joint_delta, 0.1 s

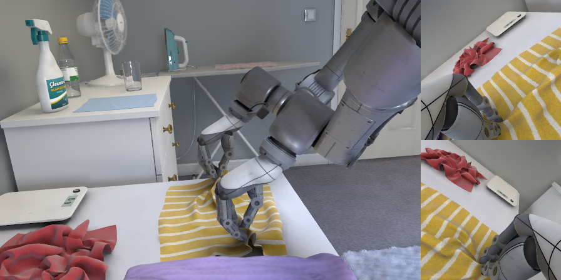R joints 28 32 -49 113 8 -83 62, 634 -138 246, 2 1 -100, 100 -2 2, 0, tips 18 45 133, 26 56 136, 9 57 136, -11 52 132. L joints 74 44 -112 116 18 -68 120, 609 101 230, 1 0 -100, -100 -2 -1, 0, tips 18 -45 133, 26 -55 136, 3 -49 132, -11 -50 131. Torso joints 718. Base. Camera 677 683 581, -4 -96 -29, -100 6 -6

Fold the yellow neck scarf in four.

R506505506512517491492500t505537479i492474487m496486493r500501500 L511507507512520495495500t505464480i492526487m502507496r500498501
